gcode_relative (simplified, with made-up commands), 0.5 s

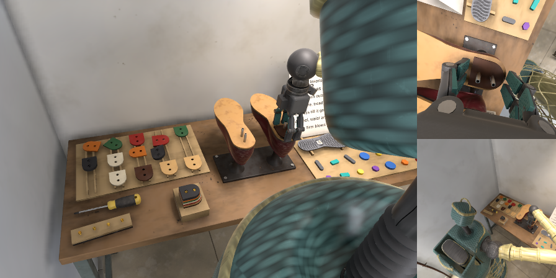R 580 -358 186, -1 0 -100, -98 17 1, 76. Base. Camera 2 204 822, 66 -32 -67, -41 -91 3

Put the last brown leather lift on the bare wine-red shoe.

G91 G1 X-0.4 Y0.1 Z17.5
